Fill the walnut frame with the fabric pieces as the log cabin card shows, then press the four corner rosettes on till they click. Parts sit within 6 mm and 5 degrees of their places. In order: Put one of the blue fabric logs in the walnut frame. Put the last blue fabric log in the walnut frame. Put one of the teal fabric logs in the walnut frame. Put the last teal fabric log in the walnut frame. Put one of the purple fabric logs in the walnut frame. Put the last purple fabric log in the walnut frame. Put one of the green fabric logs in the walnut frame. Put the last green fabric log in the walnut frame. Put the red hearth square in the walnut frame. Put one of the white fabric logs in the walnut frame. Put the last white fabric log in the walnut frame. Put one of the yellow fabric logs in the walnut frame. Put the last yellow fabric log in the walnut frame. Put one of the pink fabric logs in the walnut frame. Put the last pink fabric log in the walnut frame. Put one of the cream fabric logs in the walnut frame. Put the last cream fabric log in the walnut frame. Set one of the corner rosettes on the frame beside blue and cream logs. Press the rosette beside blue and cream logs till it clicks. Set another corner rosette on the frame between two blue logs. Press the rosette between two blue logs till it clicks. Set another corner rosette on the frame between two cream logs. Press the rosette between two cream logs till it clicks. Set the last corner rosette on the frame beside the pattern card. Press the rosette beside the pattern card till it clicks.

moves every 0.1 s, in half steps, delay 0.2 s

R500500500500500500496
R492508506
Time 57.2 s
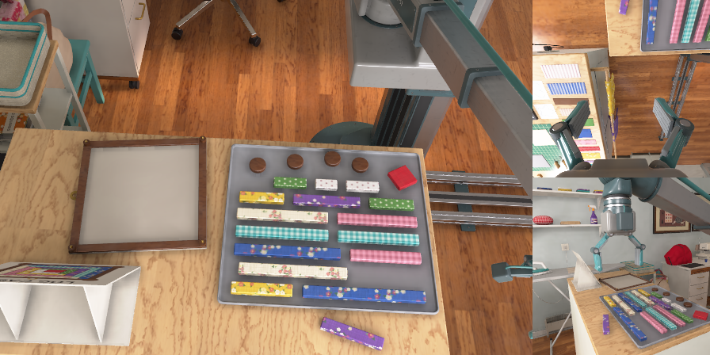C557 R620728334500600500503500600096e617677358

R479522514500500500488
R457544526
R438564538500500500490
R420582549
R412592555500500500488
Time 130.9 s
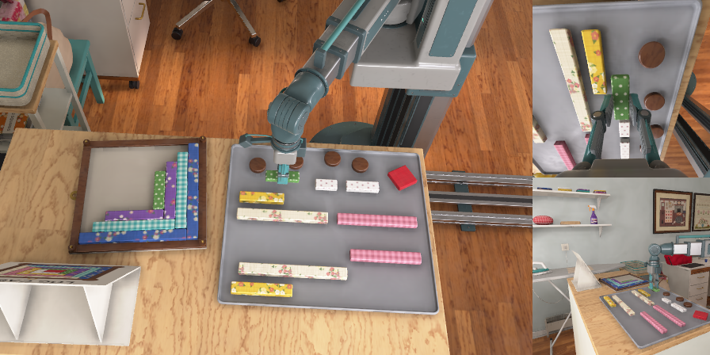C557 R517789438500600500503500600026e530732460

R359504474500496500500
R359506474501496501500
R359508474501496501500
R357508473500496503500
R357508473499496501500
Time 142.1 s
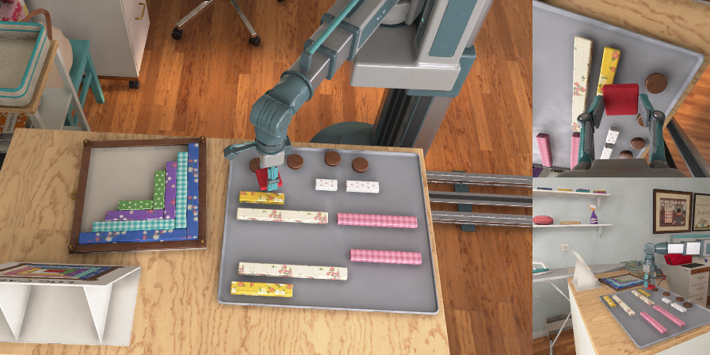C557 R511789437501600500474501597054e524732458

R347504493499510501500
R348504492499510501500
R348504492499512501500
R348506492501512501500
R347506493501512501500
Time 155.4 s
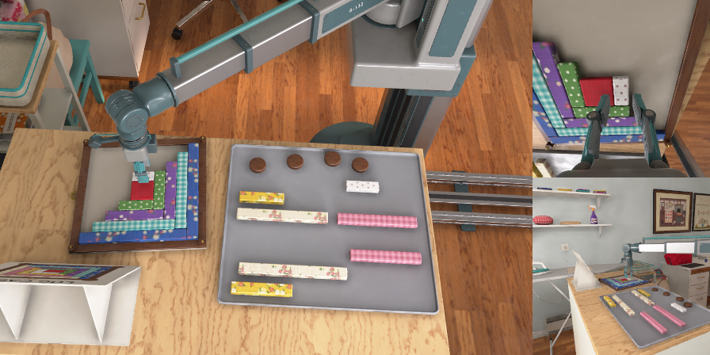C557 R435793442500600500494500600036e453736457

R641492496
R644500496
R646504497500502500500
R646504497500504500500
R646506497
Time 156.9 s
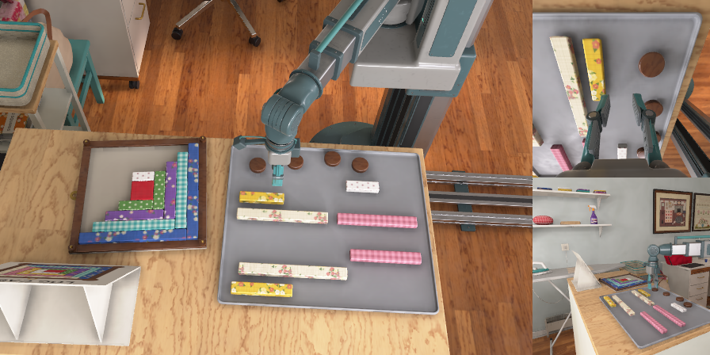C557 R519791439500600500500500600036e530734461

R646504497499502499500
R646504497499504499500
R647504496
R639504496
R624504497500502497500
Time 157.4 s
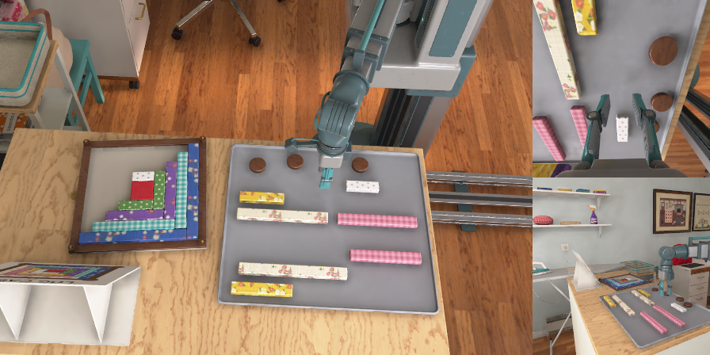C557 R549792439499600500502500600036e555735462

R598502497
R566502498
R537502498
hold
R506500500
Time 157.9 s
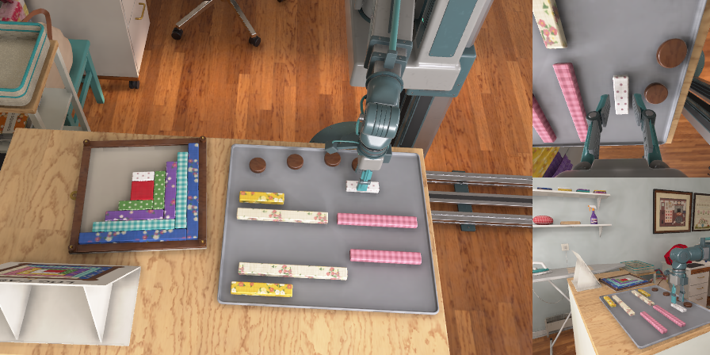C557 R570793438500600500504500600036e574735463

hold
hold
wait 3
R500516500
R499532501
R499536501
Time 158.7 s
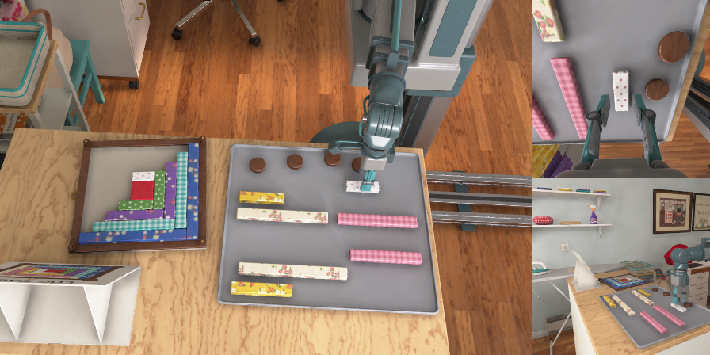C557 R571793438500600500504500600036e575735463

R499530501
R500516500
hold
hold
hold
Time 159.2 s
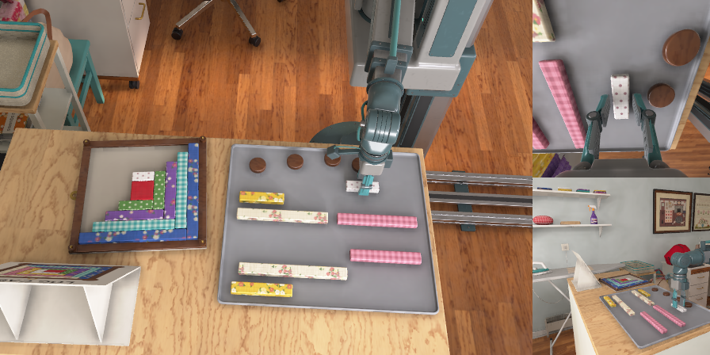C557 R571798438500600500504500600036e575740463

R500500500500502500484
hold
hold
hold
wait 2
R500490500500500500490
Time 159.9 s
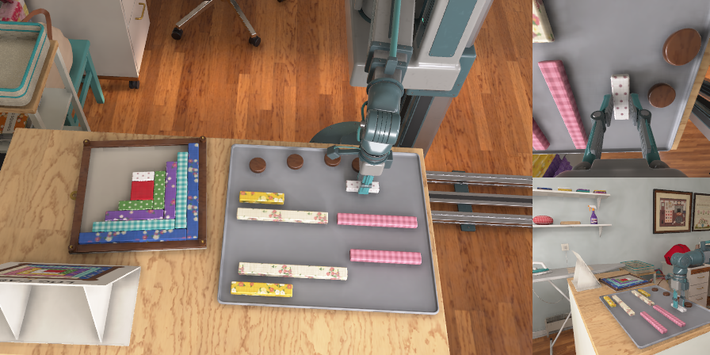C557 R571798438500600500505500600027e575740463

R500470500500500500490
R482448499500504500490
R450434498500512500500
R412438499501524501500
R381458497501532501500
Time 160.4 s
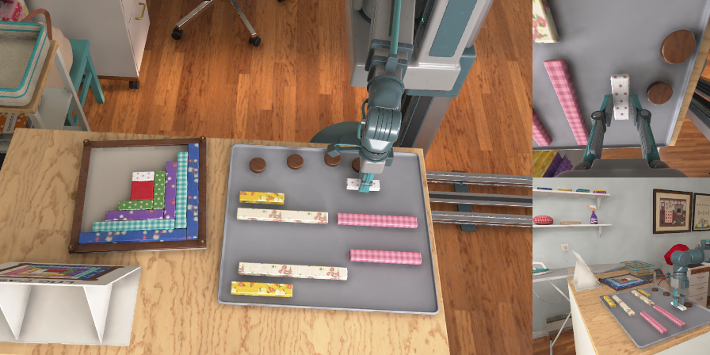C557 R571796438500600500505500600026e575737463

R363480497501538501500
R354496497500542500500
R351502497500542500500
R351504497500542503500
R351506497500542503500
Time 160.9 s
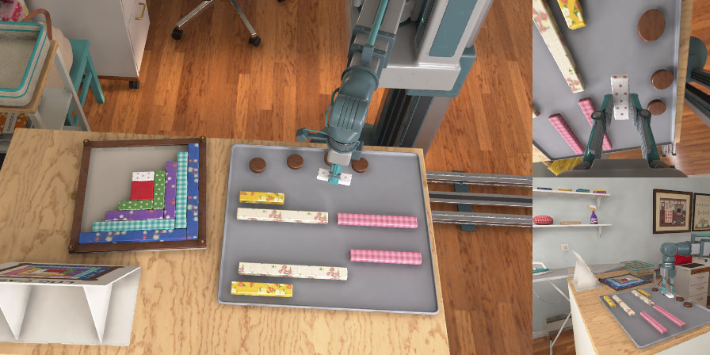C557 R549787437501600500526500597026e556731461

R351506497500542503500
R350506499500542500500
R350504499500542500500
R350504499501542501500
R351504497500542503500
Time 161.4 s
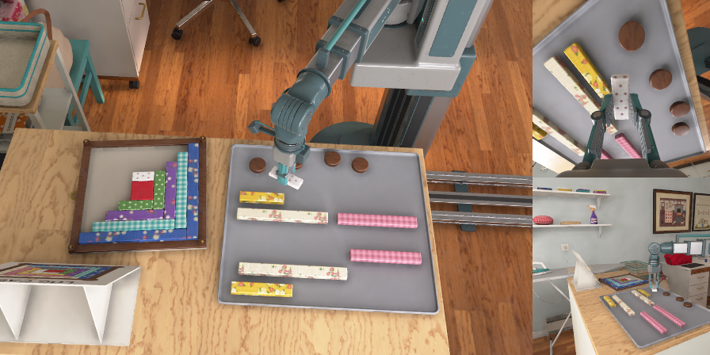C557 R519788437501600500552500585026e531731459

R351504497500542503500
R351506497500542503500
R351506497500542500500
R350506496500542500500
R350504496500542500500
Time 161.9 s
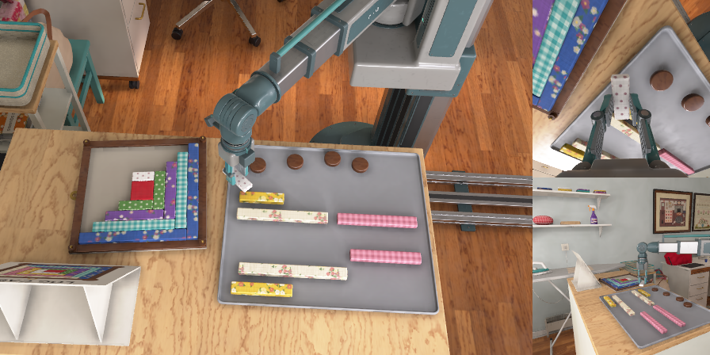C557 R492789437500600500573500568026e505732456

R351504497501542501500
R351504497501540501500
R351506497500540503500
R350506499499542501500
R351506497499542501500
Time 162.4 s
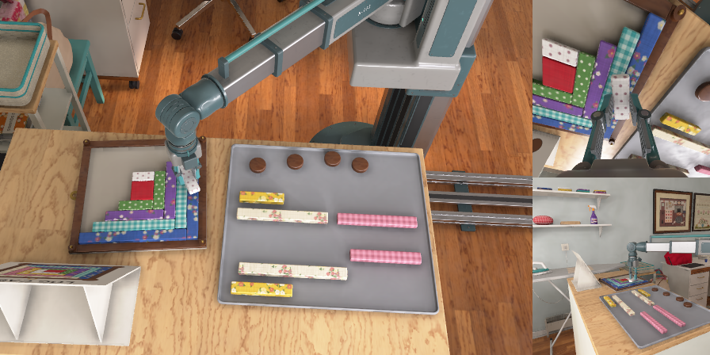C557 R459790436501600500591499542026e477733453

R358504498500540500500
R372504498500536500500
R399504498501528501500
R431502499501520501500
R462500500
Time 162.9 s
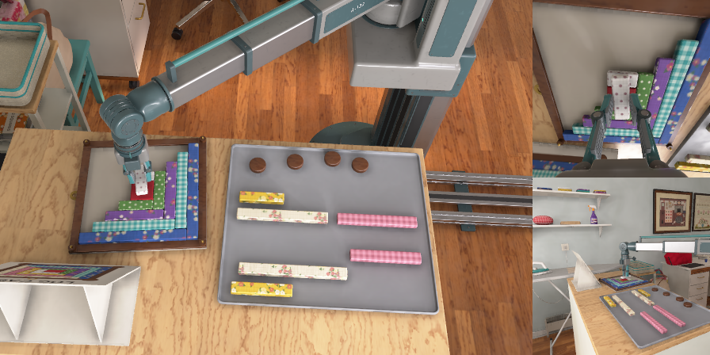C557 R430791435501600500599499515026e449734451

R483500501
hold
hold
hold
hold
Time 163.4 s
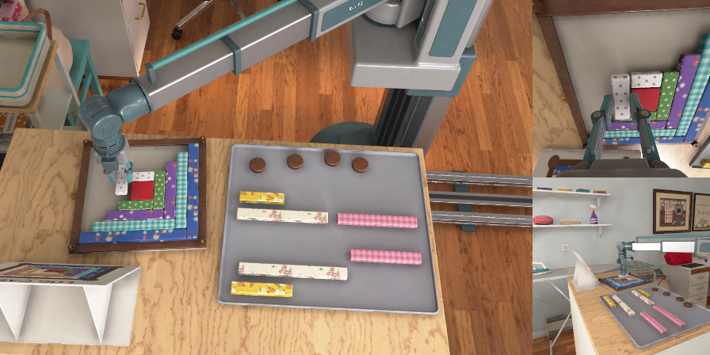C557 R421791435500600500600500506026e441734450

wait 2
R501512499
R503524497
R505530494
R507528493
R505522494
R504516496
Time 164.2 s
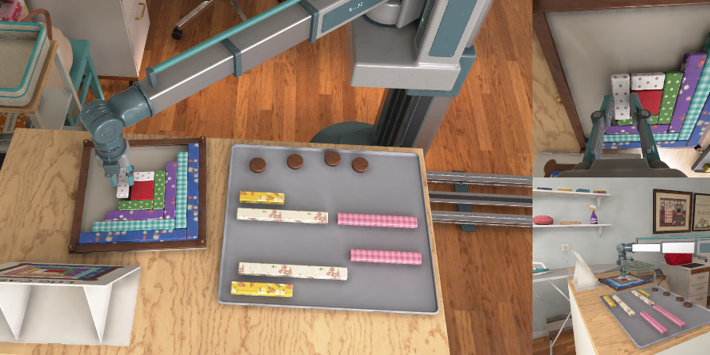C557 R421794435500600501600500506026e441737450

hold
hold
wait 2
R500500500500500500510
hold
hold
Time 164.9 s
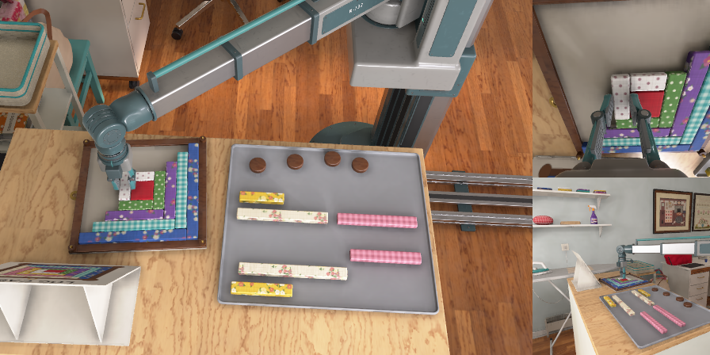C557 R422797434500600500600500506026e442739449

hold
hold
hold
R503490500
R508470500500496500500
R528456499500486500500
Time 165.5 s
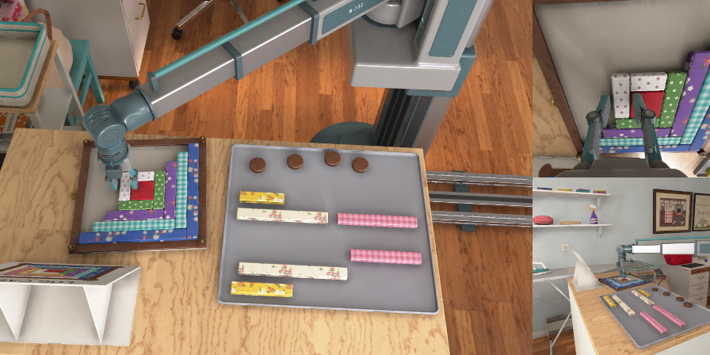C557 R422797434500600500600500506036e442739449

R557454497500472500500
R582464496500460500500
R597482494500452500500
R603494494499450499500
R604502492499448499500
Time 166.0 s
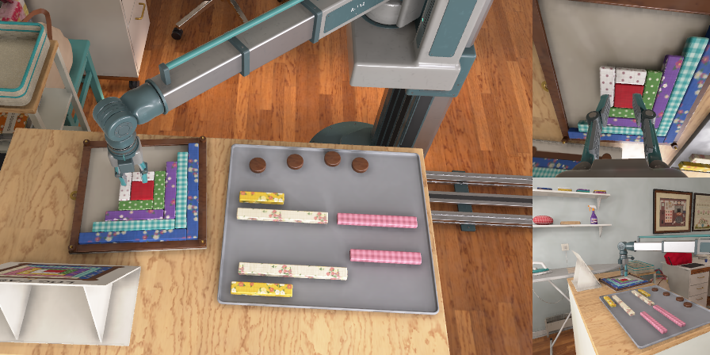C557 R429790434500600500598500518036e449733449

R607504492499448499500
R606506493500448500500
R606506493500448500500
R606506493500448500500
R607506492500446500500
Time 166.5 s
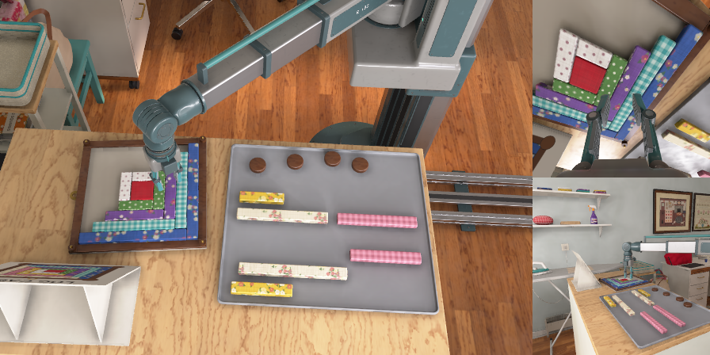C557 R452790432500600500584500555036e468733449

R606506493500446500500
R606506493500446500500
R606506493501448499500
R606506493501448499500
R606506493501448499500
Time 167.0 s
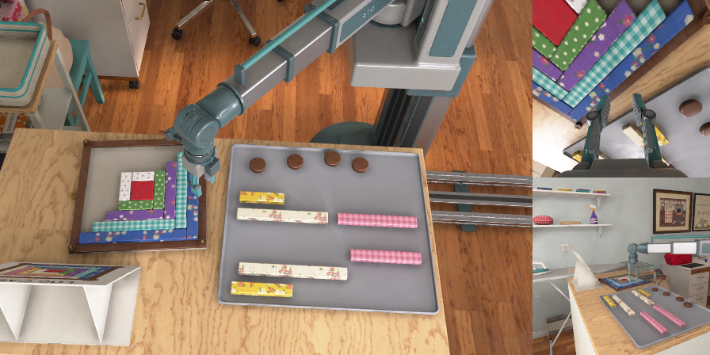C557 R473791431499600500558501581036e488734449

R606504493499448499500
R606504493499448499500
R602504492499450499500
R592504494500454500500
R575504495500464500500
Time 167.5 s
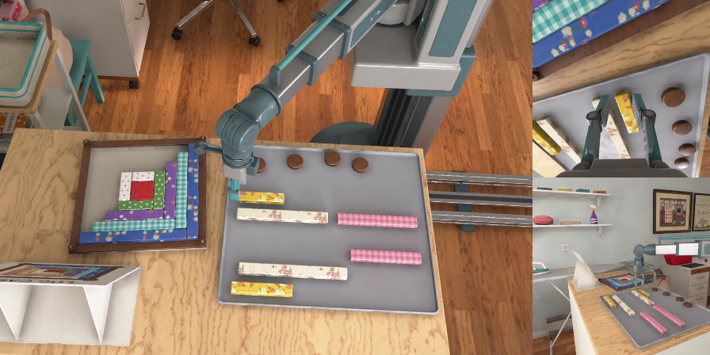C557 R492792429500600500529500596036e508735449

R551502498500474500500
R530502497
hold
hold
hold
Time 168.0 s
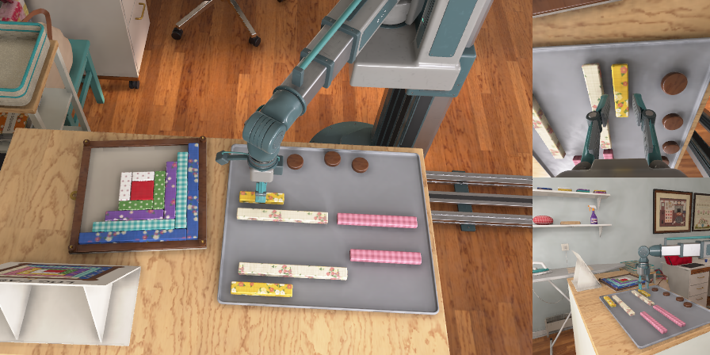C557 R507793428499600500504500600036e520735450

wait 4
R499516501
R499532501
R499536501
R500530500
hold
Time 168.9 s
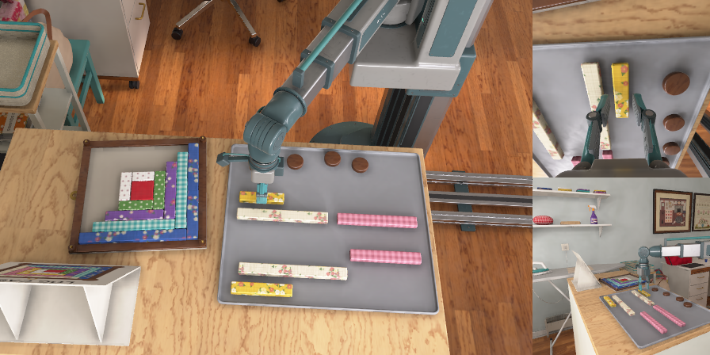C557 R507794428500600500504500600036e521737450

R500508500
hold
R500502500500500500484
R500500500
hold
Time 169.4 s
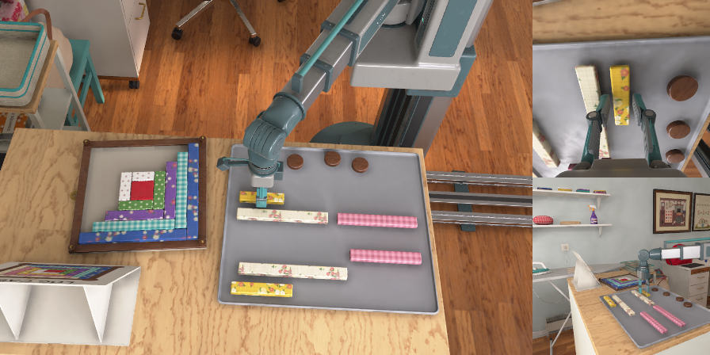C557 R507799428500600500504500600036e521740450

hold
R500496500500500500490
R500478500500500500490
R494458503500500500490
R467440510500498500500
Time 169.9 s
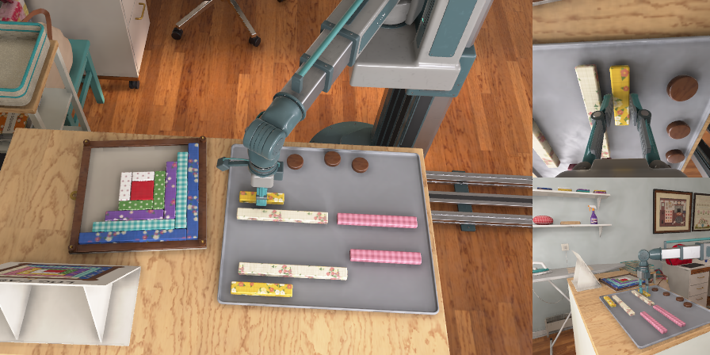C557 R507799428500600500504500600026e521740450

R433436520
R395452529500496500500
R373474536501494499500
R360494538
R356504540501494501500
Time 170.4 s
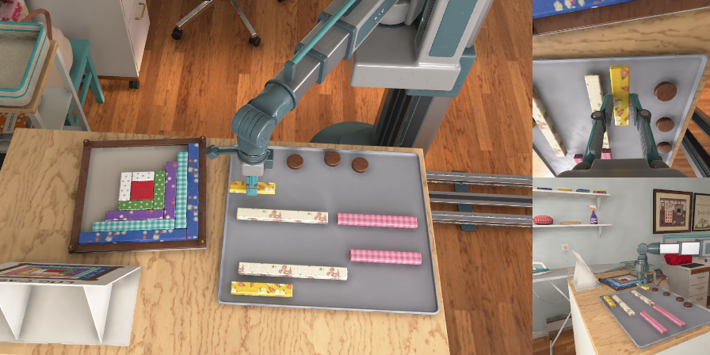C557 R499788431500600500503500600026e513732451

R355508541
R355508541500494503500
R355508541500494500500
R355508541500494500500
R355510541500494500500
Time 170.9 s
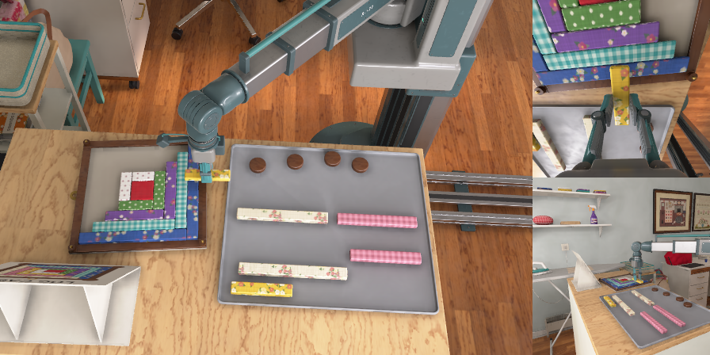C557 R473788438500600500500500600026e488732456

R356510540
R369510538500496503500
R385508531501496501500
R418506522
R448504515
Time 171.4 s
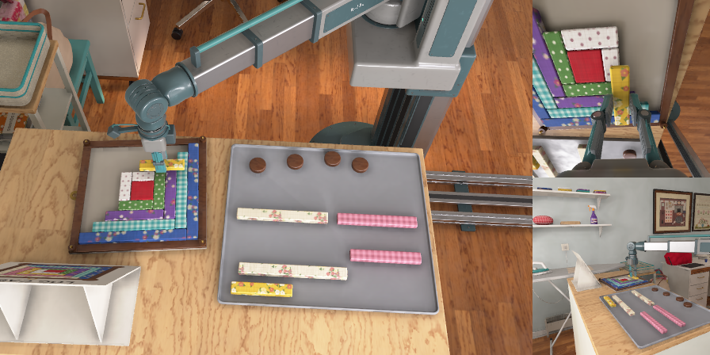C557 R442790447501600500495500600026e461733462

R474502508
hold
hold
hold
hold
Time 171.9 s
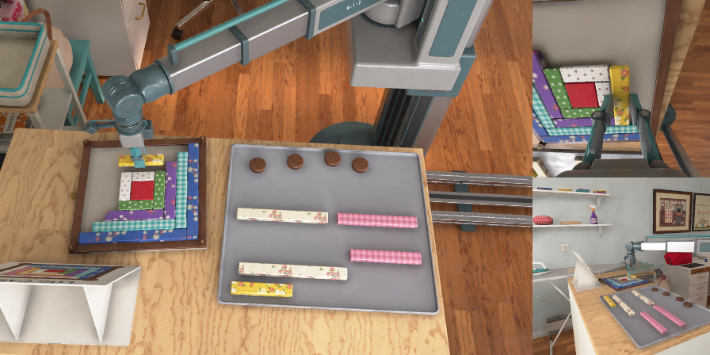C557 R430791450500600500494500600026e451734464

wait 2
R503512497
R504522496
R505530494
R508528494
R507522495
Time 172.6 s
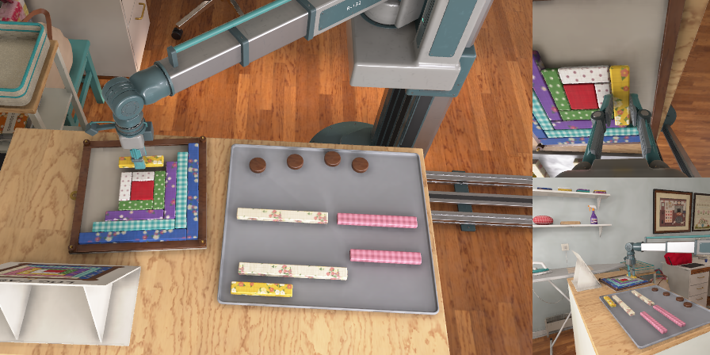C557 R431793450500600500494500600026e451735464

R506516497
R503510497
hold
hold
hold
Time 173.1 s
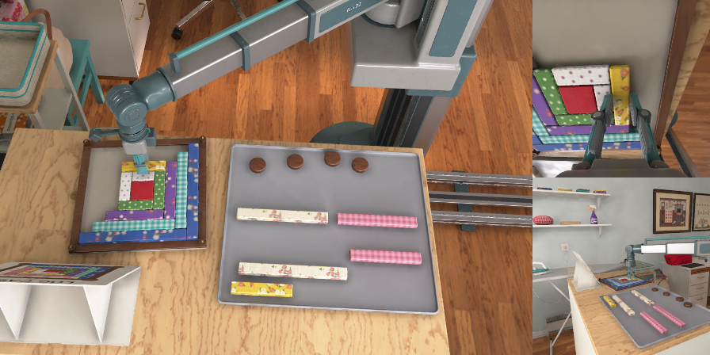C557 R432797449500600500494500600026e452739463

R500500500500500500510
hold
hold
hold
R500496500
R504480496
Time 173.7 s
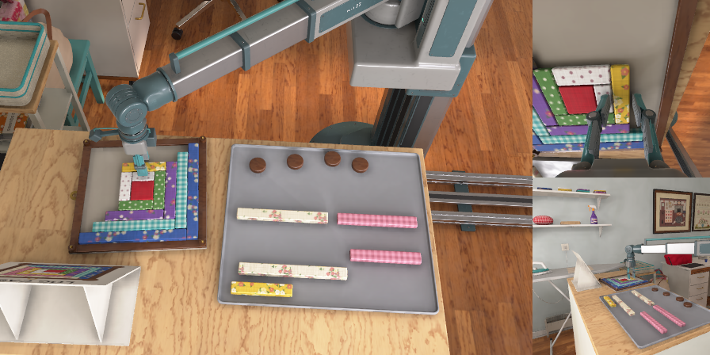C557 R432797449500600500494500600036e452739463

R513462485
R539454460
R566458430500502500500
R589474408
R600490396500504500500
